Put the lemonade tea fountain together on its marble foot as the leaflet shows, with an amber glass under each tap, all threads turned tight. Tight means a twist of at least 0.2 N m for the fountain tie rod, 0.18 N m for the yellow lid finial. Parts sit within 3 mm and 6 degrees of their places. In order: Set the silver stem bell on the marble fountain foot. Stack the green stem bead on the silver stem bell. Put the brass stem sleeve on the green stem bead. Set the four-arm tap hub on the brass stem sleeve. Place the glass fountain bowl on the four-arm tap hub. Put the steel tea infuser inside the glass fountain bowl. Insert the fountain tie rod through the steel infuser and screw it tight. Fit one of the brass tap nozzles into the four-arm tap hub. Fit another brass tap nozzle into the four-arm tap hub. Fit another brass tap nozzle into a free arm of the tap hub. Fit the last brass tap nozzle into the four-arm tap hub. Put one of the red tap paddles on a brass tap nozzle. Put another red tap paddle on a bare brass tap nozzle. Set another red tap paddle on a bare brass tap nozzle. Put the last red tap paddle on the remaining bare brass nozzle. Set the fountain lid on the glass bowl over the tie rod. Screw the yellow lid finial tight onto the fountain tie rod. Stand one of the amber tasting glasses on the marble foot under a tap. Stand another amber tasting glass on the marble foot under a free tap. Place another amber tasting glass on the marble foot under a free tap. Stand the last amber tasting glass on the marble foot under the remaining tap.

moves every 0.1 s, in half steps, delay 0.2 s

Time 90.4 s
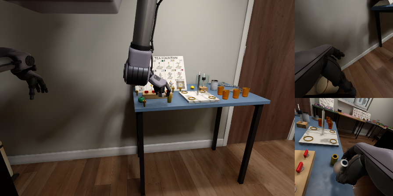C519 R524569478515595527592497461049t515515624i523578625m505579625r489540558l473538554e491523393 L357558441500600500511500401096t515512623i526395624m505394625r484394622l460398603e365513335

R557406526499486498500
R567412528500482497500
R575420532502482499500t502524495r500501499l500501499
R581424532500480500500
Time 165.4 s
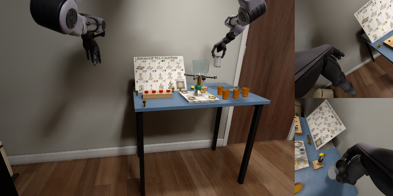C519 R636521550500600500432500573044t516516624i523576625m505575625r488543555l472540551e628462459 L427522475500600500514500401096t515512623i526395624m505394625r484394622l460398603e438477370

R497496497
R486486486500498500500
R470474470
R451460452500496500500
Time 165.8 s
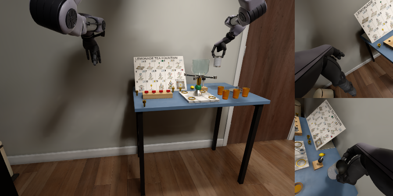C519 R635521550500600500432500573044t515516624i523576625m505575625r488543555l472540551e628462459 L427522475500600500514500401096t515512623i526395624m505394625r484394622l460398603e438477370

R437448438500494500500
R430444433500494503500
R427442430500494503500
R427442430498492501500
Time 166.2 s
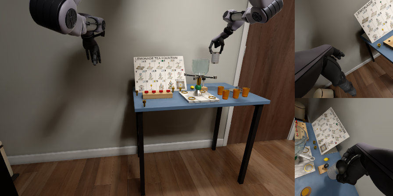C519 R625512539501600500429501571044t515516624i523576625m505575625r488543555l472540551e635463445 L427522475500600500514500401096t515512623i526395624m505394625r484394622l460398603e438477370

R425440430498492501500
R427442433500494503500
R430444433500494503500
R434454435498494501500
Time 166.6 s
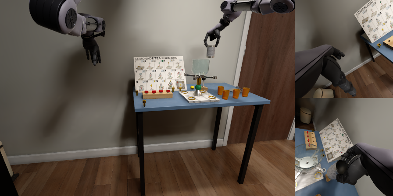C519 R609500525501600500426501567044t515516624i523576625m505575625r488543555l472540551e646455432 L427522475500600500514500401096t515512623i526395624m505394625r484394622l460398603e438477370

R435466440498494501500
R441496447498494501500
R450526455500494503500
R465556467
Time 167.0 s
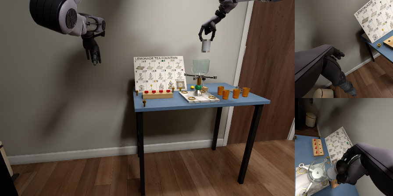C519 R595491511501600500423501564044t515516624i523576625m505575625r488543555l472540551e654444427 L427522475500600500514500401096t515512623i526395624m505394625r484394622l460398603e438477370

R481574480
R491590492
R496596498
R498578501
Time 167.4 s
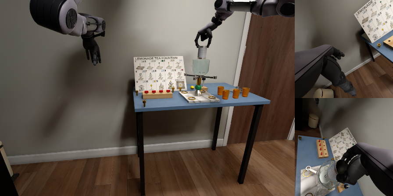C519 R589504505500600500422500562044t515516624i523576625m505575625r488543555l472540551e643461418 L427522475500600500514500401096t515512623i526395624m505394625r484394622l460398603e438477370

R500554500
R500526500
R500508500
R501500502
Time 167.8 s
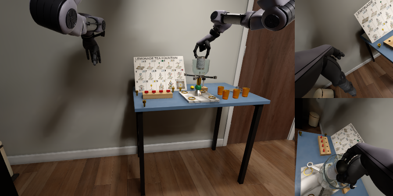C519 R588519505500600500422500562044t515516624i523576625m505575625r488543555l472540551e628473414 L427522475500600500514500401096t515512623i526395624m505394625r484394622l460398603e438477370

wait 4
R500500500
R500506500
R502510499
R502512499
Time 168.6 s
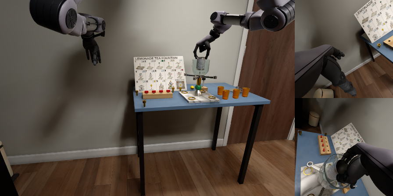C519 R589519505500600500422500562044t515516624i523576625m505575625r488543555l472540551e627474413 L427522475500600500514500401096t515512623i526395624m505394625r484394622l460398603e438477370

R500510500
R498512501
R500512500
R500512500t503520497
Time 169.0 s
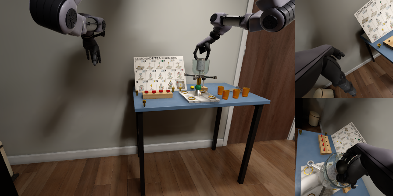C519 R589521505500600500422500562044t515516624i523576625m505575625r488543555l472540551e626475413 L427522475500600500514500401096t515512623i526395624m505394625r484394622l460398603e438477370

R499510498
R500510500
R500512500
R500512500
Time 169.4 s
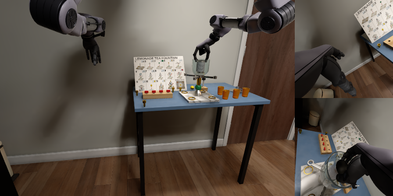C519 R589524505500600500422500562044t516516624i523576625m505575625r488543555l472540551e624476413 L427522475500600500514500401096t515512623i526395624m505394625r484394622l460398603e438477370

R500510500
hold
R500502500
hold
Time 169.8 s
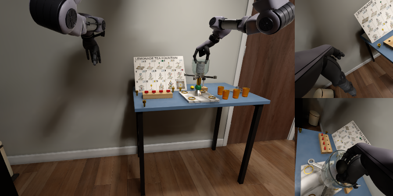C519 R589526505500600500422500562044t516516625i523576625m505575625r488543555l472540551e623477412 L427522475500600500514500401096t515512623i526395624m505394625r484394622l460398603e438477370

hold
R500500500
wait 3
Rt500515498i500493499m500494499
R500502500t500505500i500497500m500498500
Rt500499500i500501500m500501500
hold
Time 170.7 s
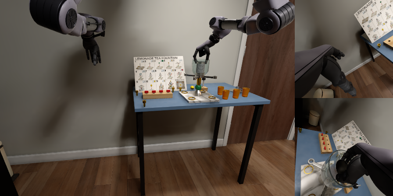C519 R589526505500600500422500562044t516516625i523576625m505575625r488543555l472540551e623477412 L427522475500600500514500401096t515512623i526395624m505394625r484394622l460398603e438477370

Ri500501500m500501500
Rt500499500i500501500m500502500
Rt500497500i500503500m500504500
R500500500t500494500i501505500m500509500r500499503l500499502
R500492500m500510500r500498506l500498505
R500480500t499493499i500502500m500511499r500497507l501498506
R500470500m500510499r500498506l500499505
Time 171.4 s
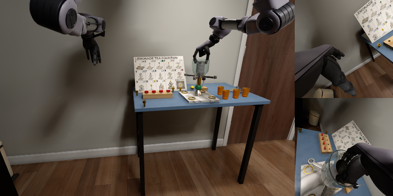C519 R589526505500600500422500562049t516515625i524581625m505577625r488542557l472539552e623477412 L427522475500600500514500401096t515512623i526395624m505394625r484394622l460398603e438477370

R501466502t499495499r500500505l500500504
R504456507t499500500m500501500
R509448514498504501500t500503501m500496501l500500502
R518448529498508501500m500495501r500500501
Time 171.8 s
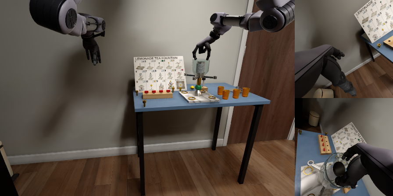C519 R589520505500600500422500562062t515508624i524582625m505587625r489540564l473538558e627475413 L427522475500600500514500401096t515512623i526395624m505394625r484394622l460398603e438477370

R530456546500512500500
R540476565500516500500t500501500
R549496579500520500500
R551520585500524500500
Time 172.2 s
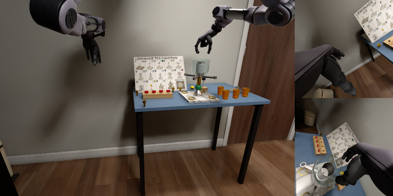C519 R593510513500600500426500567057t515511625i524582625m505583625r489540566l473538560e634469419 L427522475500600500514500401096t515512623i526395624m505394625r484394622l460398603e438477370

R549542579502526499500
R543566571502526499500
R535580559502524499500
R533592553502524499500
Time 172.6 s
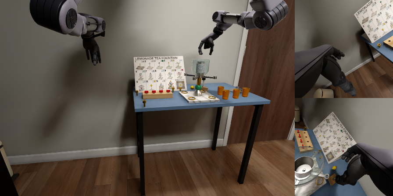C519 R604515529499600499439500579056t515511625i524582625m505582625r489540566l473538560e630472430 L427522475500600500514500401096t515512623i526395624m505394625r484394622l460398603e438477370

R531590550500522497500
R531592550500522497500
R529586548502522499500
R524568535502518499500
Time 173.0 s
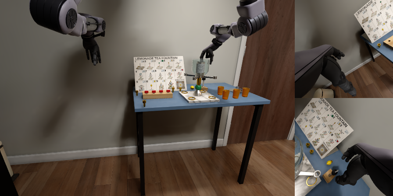C519 R611533541499600499452500588056t515511625i524582625m505582625r489540566l473538560e618477439 L427522475500600500514500401096t515512623i526395624m505394625r484394622l460398603e438477370

R513544523502512496500
R507524512
hold
R501502502
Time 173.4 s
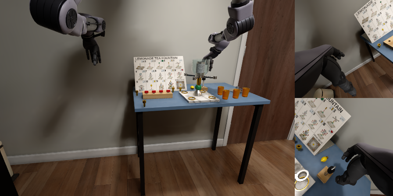C519 R616545548500600500463500593056t515511625i524582625m505582625r489540566l473538560e611477449 L427522475500600500514500401096t515512623i526395624m505394625r484394622l460398603e438477370

R500502500500500500500
hold
hold
hold
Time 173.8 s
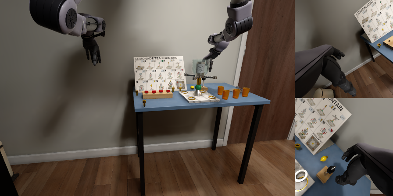C519 R616546548500600500463500593056t515511625i524582625m505582625r489540566l473538560e610478450 L427522475500600500514500401096t515512623i526395624m505394625r484394622l460398603e438477370

hold
hold
R499500498
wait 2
R500500500
hold
R499502498t500501500i500498500m500498500
R489510496t500504500i500495500m500495500
R478522492m500495500
R478536492t500504500i500496500m500496500
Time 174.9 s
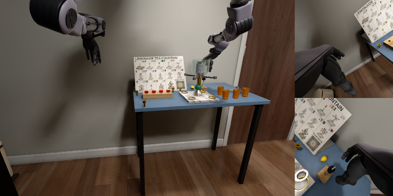C519 R616546548500600500463500593056t515511625i524582625m505582625r489540566l473538560e610478450 L427522475500600500514500401096t515512623i526395624m505394625r484394622l460398603e438477370

R488544495t500502500i500499500
R497546500t501508499i500496499m500496499r500500499l500500499
R498546501t500502500i500499500m500499500r500500501l500499500
R500542500r500500501
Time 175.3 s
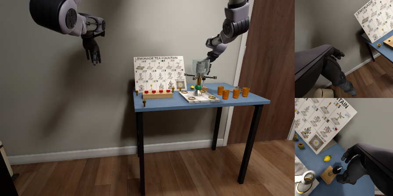C519 R612554546500600500463500593046t515516625i523577625m505577626r489540566l473538560e605479451 L427522475500600500514500401096t515512623i526395624m505394625r484394622l460398603e438477370

R500534500r500500501
R500520500m500501500
Rl500501500
hold
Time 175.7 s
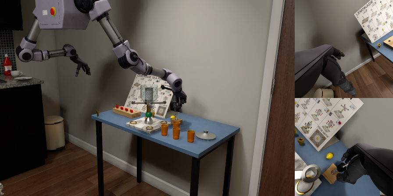C514 R551614639500600500546500589043t515518625i523576625m505576625r489540567l473537560e476530586 L376574732500600500434500425096t515512623i526395624m505394625r484394622l460398603e303529655

hold
Rt500504500i500496500m500496500
Rt500506500i500495500m500495500
Ri500495500m500495500
Rt500505500i499495500m500495500
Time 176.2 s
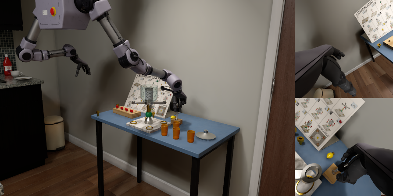C514 R551615639500600500546500589043t515518625i523575625m505576625r489540567l473538560e476530587 L376574732500600500434500425096t515512623i526395624m505394625r484394622l460398603e303529655

Rt500505500i499495500m500495500
Rt500505500i499495500m500495500
Rt500505500i499494500m500495500
Rt500505500i499494500m500495500
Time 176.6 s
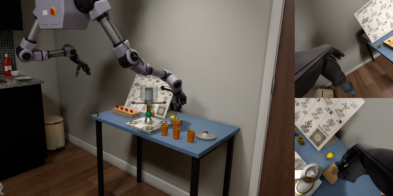C514 R551615639500600500546500589029t515525625i522569625m505569625r489540567l473538560e476530587 L376574732500600500434500425096t515512623i526395624m505394625r484394622l460398603e303529655

Rt500501500i500497500m500495500
Rt500505498i500497499m500498499r500500499
Rt501515495i499493497m500494497r500500497l500500498
Rt502525491i499489496m500491495
R500490500t503527491i499487496m500489495r500500497l500500497
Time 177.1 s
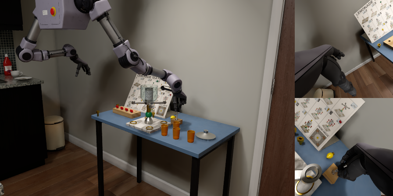C514 R551615639500600500546500589022t515527625i522564626m505564626r489540566l473538560e476530587 L376574732500600500434500425096t515512623i526395624m505394625r484394622l460398603e303529655

R500474500t503525491r500500497
R500458498i499487496m500488495r500500497l500500498
R502448500r500500497l500500498
R502438500r500500497l500500498
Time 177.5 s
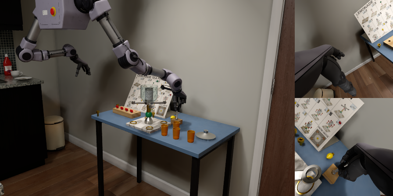C514 R550612639500600500546500589019t515530624i522564625m505564625r489540562l473538557e474531583 L376574732500600500434500425096t515512623i526395624m505394625r484394622l460398603e303529655

R502424500
R498412498502496500500r500501497l500501498
R498400498500490500500
R496394498500486502500
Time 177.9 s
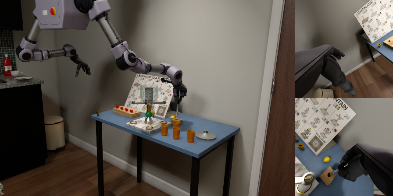C514 R551600639500600500546500589019t515530624i522564625m505564625r489540559l473538555e473531578 L376574732500600500434500425096t515512623i526395624m505394625r484394622l460398603e303529655

R496394498500484502500r500501499l500501498
R494394496500478502500
R494392494500474500500
R492392494500470500500r500501499l500501499
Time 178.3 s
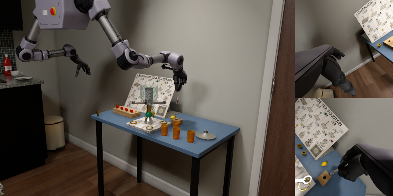C514 R550579638500600500538500592019t515530624i522564625m505564625r488541557l473539553e477529568 L376574732500600500434500425096t515512623i526395624m505394625r484394622l460398603e303529655

R490394494502466502500
R490396494502464502500
R492394494500464502500
R492410494500470502500
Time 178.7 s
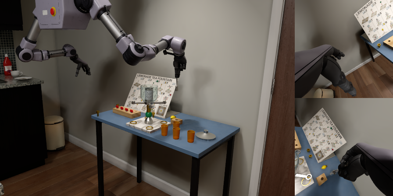C514 R547554637501600500515500599019t515530624i522564625m505564625r488543556l472540551e488517558 L376574732500600500434500425096t515512623i526395624m505394625r484394622l460398603e303529655

R490434494500476502500
R490460494500484502500
hold
R500496500502498500500
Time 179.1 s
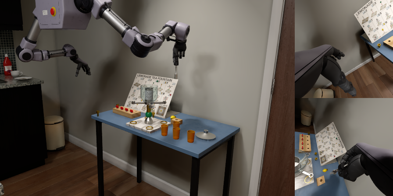C514 R545537635500600500495500600019t515530624i522564625m505564625r488543556l472540551e495509555 L376574732500600500434500425096t515512623i526395624m505394625r484394622l460398603e303529655

hold
R500500500500500500500
B497503500
R500500500 B490510500
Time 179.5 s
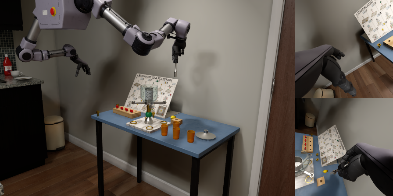C514 R545536635500600500493500600019t515530624i522564625m505564625r488543556l472540551e495509555 L376574732500600500434500425096t515512623i526395624m505394625r484394622l460398603e303529655

B479521500
B469532500
B463540500
B460543501
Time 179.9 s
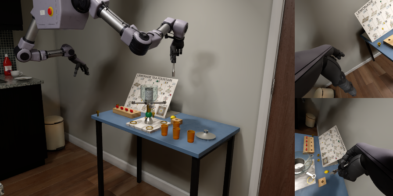C514 R540536635500600500493500600019t515530624i522564625m505564625r488543556l472540551e489509555 L371574731500600500434500425096t515512623i526395624m505394625r484394622l460398603e298529655

B459542501
B464537500
B470530500
B481519500
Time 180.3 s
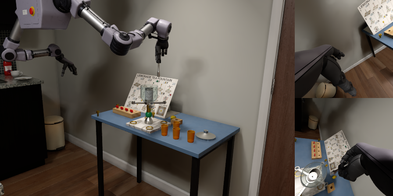C514 R515536634500600500493500600019t515530624i522564625m505564625r488543556l472540551e466509554 L346574730500600500434500424096t515512623i526395624m505394625r484394622l460398603e274529653

B492508500
hold
Rt504524491i499486495
hold
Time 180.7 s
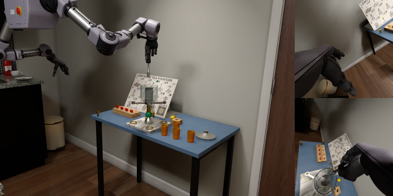C514 R502536633500600500493500600019t515530624i522564625m505564625r488543556l472540551e453509553 L333574729500600500434500425096t515512623i526395624m505394625r484394622l460398603e261529653

hold
hold
R502516490500502500500
R503536480500504500500
